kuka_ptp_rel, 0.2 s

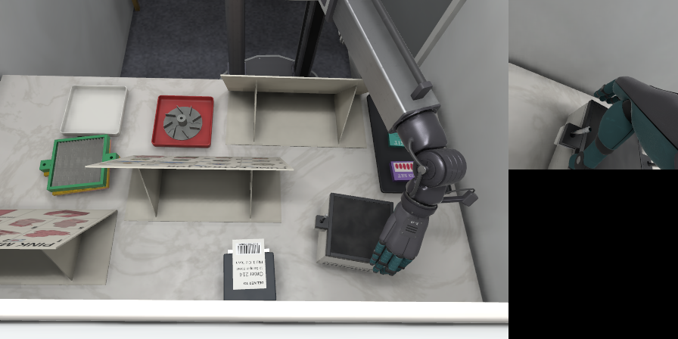R joints -14 89 293 -22 -60 42, 901 174 139, -3 3 -100, 93 -36 -4, 93, tips 14 -17 118, 21 103 119, 3 107 121, -13 109 117, -28 100 99. Torso joints 704. Base. Camera 1035 -163 902, -40 4 -92, 4 100 3

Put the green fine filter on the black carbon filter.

PTP_REL {A1 0.94, A2 2.40, A3 -5.6, A4 0.94, A5 -1.90, A6 -1.98}
SET_thumb({thumb_x 0.4, thumb_y 1.3, thumb_z 1.0})
SET_index({index_x -0.4, index_y 1.4, index_z -1.2})
